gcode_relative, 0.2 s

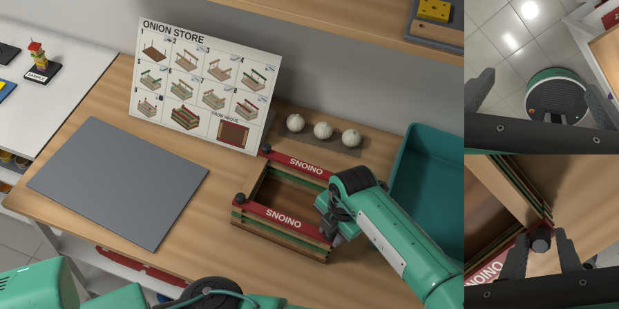R 190 -585 131, 0 0 -100, -98 -22 0, 33. L 645 251 211, 0 0 -100, 0 -100 0, 110. Base. Camera -114 -180 1060, 52 -25 -81, -40 -91 2

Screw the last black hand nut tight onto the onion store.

T1 G91 G1 X-0.1 Y-0.7 Z0.3 A0.1 B-0.1 C23.0 S32.8
